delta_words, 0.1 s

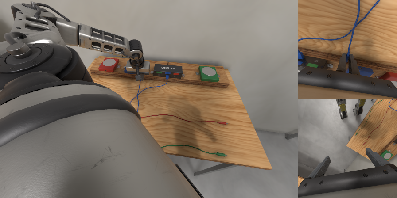R 354 33 19, 0 100 0, -60 0 80, 110. L -48 443 501, 4 96 27, -99 0 15, 10. Base. Head 53 52. Camera 510, 0 79 62, 100 0 0

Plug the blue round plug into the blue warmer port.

R right 0 L left 23 down 1 away 4 close 10
